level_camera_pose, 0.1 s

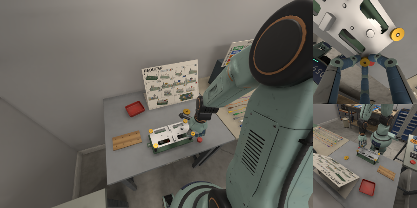R 209 626 320, 0 100 -1, 84 0 54, 23, tips 0 -20 147, 17 8 147, -16 10 147. Base. Camera 715, 0 76 65, 100 0 0
R552657330500600499584500554023t500500500i500500500m500500500 B500500500

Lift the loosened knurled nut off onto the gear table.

R552657330500600499585500553008t500502499i497500498m501499499
